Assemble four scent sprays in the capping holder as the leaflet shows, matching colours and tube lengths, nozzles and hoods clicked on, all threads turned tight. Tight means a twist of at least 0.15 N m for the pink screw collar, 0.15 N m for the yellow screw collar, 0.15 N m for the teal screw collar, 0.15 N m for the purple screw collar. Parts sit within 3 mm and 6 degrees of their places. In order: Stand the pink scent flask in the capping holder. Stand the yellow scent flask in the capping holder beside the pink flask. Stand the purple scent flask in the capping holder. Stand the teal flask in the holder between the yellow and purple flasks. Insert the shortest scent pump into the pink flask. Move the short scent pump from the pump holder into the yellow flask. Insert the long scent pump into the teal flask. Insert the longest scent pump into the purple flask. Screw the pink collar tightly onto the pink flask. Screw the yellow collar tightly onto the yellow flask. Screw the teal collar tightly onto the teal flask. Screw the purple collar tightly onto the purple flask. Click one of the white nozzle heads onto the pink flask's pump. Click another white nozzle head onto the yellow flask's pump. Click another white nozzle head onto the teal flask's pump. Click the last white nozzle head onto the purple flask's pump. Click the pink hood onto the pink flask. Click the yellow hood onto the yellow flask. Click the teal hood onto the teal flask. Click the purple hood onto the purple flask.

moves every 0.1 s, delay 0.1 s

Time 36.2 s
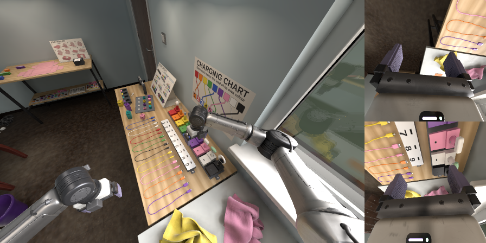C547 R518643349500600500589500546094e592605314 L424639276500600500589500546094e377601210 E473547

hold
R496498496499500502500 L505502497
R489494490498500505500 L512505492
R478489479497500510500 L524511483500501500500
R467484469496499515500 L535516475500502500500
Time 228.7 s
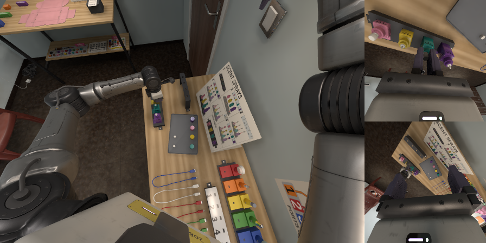C569 R538543351500597524591510459094e561537271 L463655346501600500534499406013e391603309 E524569

L480506528500494501500
L489522515500494500500
L496525504
L500518500
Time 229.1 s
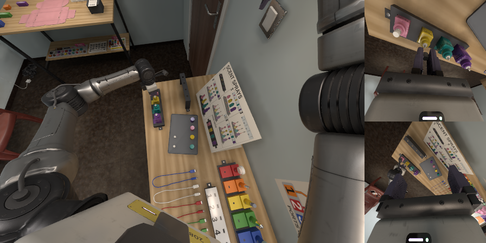C569 R538543351500597524591510459094e560537271 L456658357500600500542500409013e390601309 E524569

L501509500
hold
hold
L499500500
hold
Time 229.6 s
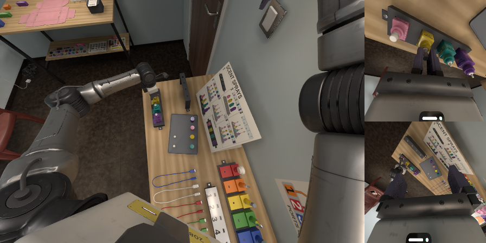C569 R538543351500597524591510459094e560537271 L456662357500600500542500409013e391603308 E524569

hold
L500501500
L500503500
L501504500
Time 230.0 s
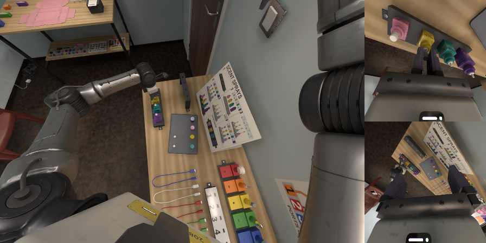C569 R538543351500597524591510459094e560537271 L456662357500600500542500409013e391603308 E524569

L501503500
L500502500
L500502500
hold
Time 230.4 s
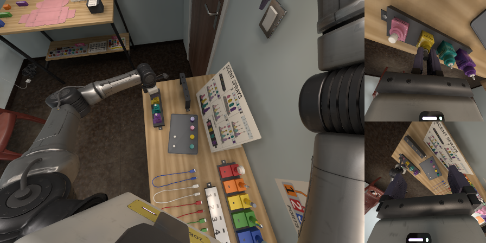C569 R538543351500597524591510459094e560537271 L456663357500600500542500409013e391604308 E524569

hold
hold
L500503500
L500507500
L500510500
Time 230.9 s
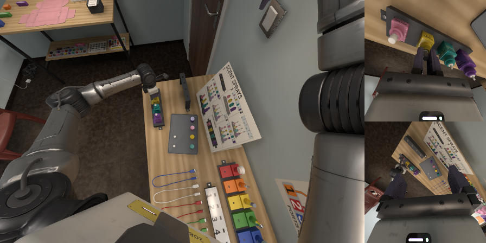C569 R538543351500597524591510459094e560537271 L456664357500600500542500409013e392604308 E524569

L500513500
L499513499
L499510498
L499502498
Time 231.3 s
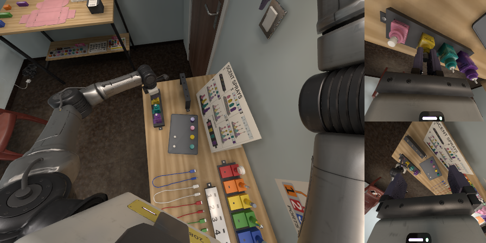C569 R538544351500597524591510459094e561537271 L456666357501600500542500409013e392605308 E524569

L499496498e498495502
L499495499
hold
hold
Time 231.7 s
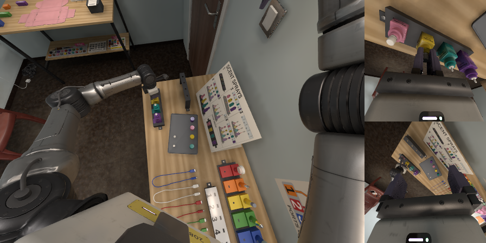C569 R538543351500597524591510459094e560537271 L456664357500600500542500409013e392604308 E524569

hold
L500500500
L500501500500500500510
hold
hold
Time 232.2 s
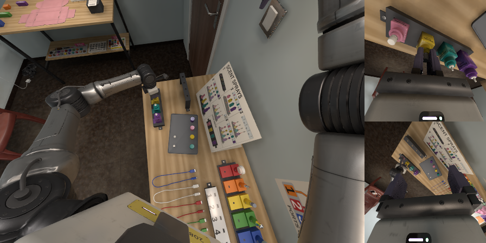C569 R538543351500597524591510459094e560537271 L456664357501600500542500409013e392604308 E524569

hold
hold
hold
hold
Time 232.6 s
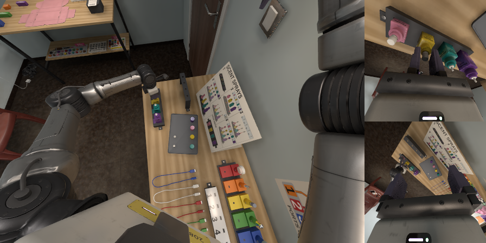C569 R538543351500597524591510459094e560537271 L456665357501600500542500409023e392604308 E524569

hold
L500492500500500500505
L501482498
L504473491500498500500
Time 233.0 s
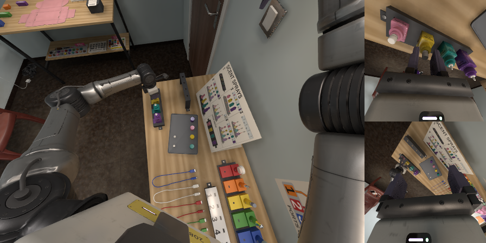C569 R538543351500597524591510459094e560537271 L456662357501600500542500409028e391603308 E524569

L510471481500497500500
L518481468499497500500
L523495458499498500500
L525506452499498501500
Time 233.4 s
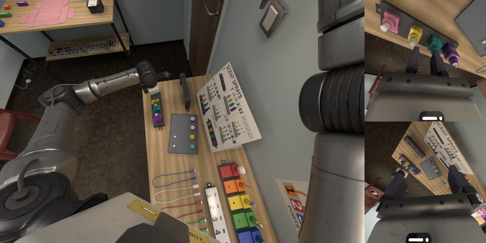C569 R538543351500597524591510459094e560537271 L461653347501600500545500411028e389601308 E524569

L525509451500498500500
L525510452500498500500
L525510453500498500500
L526509452499498500500
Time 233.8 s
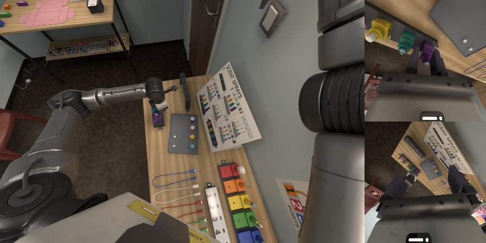C569 R538543351500597524591510459094e560537271 L470656330500600500547500412028e391606307 E524569

L526509452499498500500e518516500
L525511453500498500500
L524515455500498500500
L522524459499498500500
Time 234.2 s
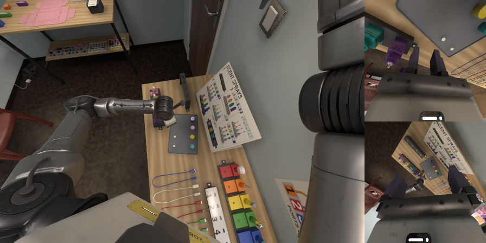C569 R538543351500597524591510459094e560537271 L482661308500600501550500414028e399613307 E524569

L518532466499497500500
L510538480500497500500
L503539493
L499530500500499500500
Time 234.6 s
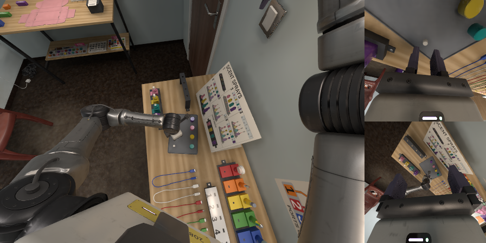C569 R538543351500597524591510459094e560537271 L488674296500600500553500416028e406624303 E524569

L499519501
L500509500
hold
hold
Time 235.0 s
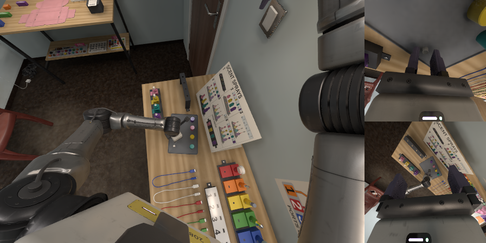C569 R538543351500597524591510459094e560537271 L488682296500600500554500416028e407627300 E524569

hold
L500505500
L501511500
L500512499
L500510500
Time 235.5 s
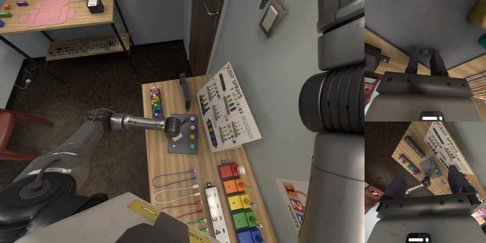C569 R538543351500597524591510459094e560537271 L488685296500600500554500416028e407627299 E524569

L500506500
hold
hold
L499500500500500500472
hold
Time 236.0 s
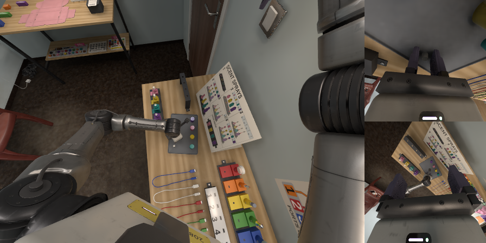C569 R538543351500597524591510459094e560537271 L488687296500600500554500416028e407628298 E524569

hold
hold
hold
hold
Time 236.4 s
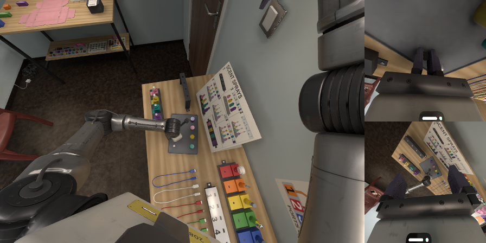C569 R538543351500597524591510459094e560537271 L488687296500600500554500416013e407628298 E524569

hold
hold
L500491500
L500480500
L500464501500498500500
